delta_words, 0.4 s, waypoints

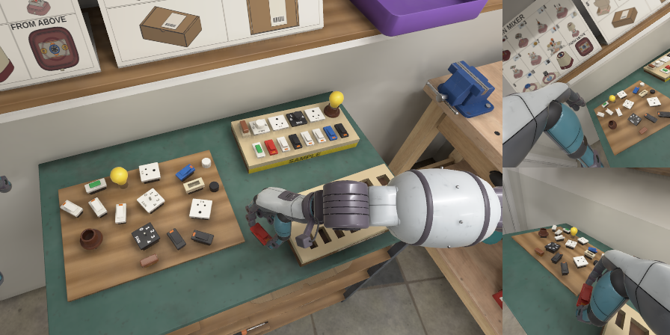R 67 754 338, -20 96 -17, -64 0 77, 30, tips 22 24 153, 22 92 154, 8 56 78. L -327 450 198, 1 100 0, 35 0 -94, 119, tips 22 14 152, 30 -130 154, 6 -130 154. Base. Camera 862, 5 82 57, 100 -5 0

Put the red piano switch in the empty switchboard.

R right 116 down 5 away 18 cw 12 close 15t502521496i503480496m500500500 L right 0 tipaway 0 B500500500
